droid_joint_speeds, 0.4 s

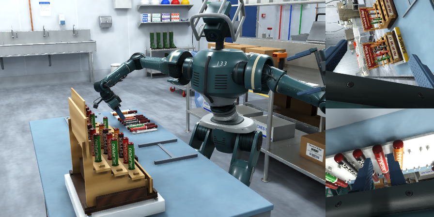R joints 80 104 -99 104 -78 97 29, 189 -501 33, -43 25 -87, -50 -87 0, 27. L joints 21 72 31 82 -44 109 -152, 345 445 366, 28 -90 -34, 14 39 -91, 110. Torso joints 359. Base. Camera 1508 763 567, -77 -58 -26, -59 80 -2

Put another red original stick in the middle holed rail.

[-0.05, -0.04, -0.07, -0.04, -0.01, -0.12, -0.03, 0.75, 0.00, 0.00, 0.00, 0.00, 0.00, 0.00, 0.00, 0.00, 0.000, 0.000, 0.000, 0.000]
